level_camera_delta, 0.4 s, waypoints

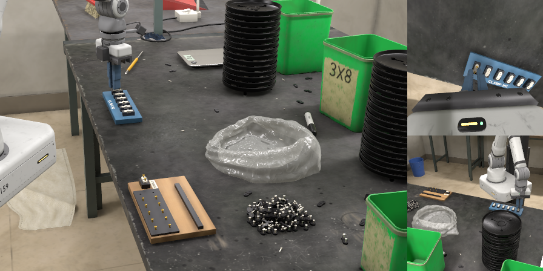R -232 579 1597, 0 100 0, 66 0 -75, 9. Camera 1385, 1 42 91, 100 -3 0

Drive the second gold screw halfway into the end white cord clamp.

R500501500500500500492
